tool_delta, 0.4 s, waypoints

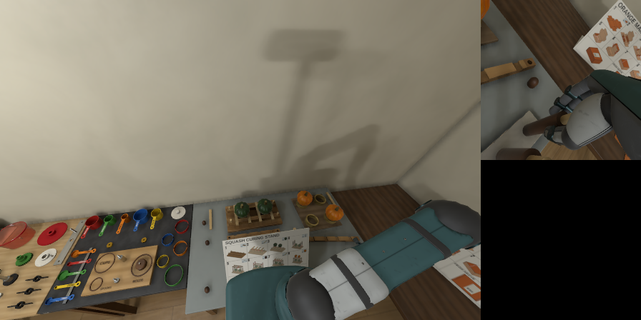R 618 905 244, -13 99 -5, 92 14 36, 16, tips 15 30 124, 24 60 125, 6 62 125. Base. Camera 1033, 0 68 73, 100 0 0

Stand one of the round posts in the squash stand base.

R500499497500500500485t502518495i498490497m500491497 B500500500
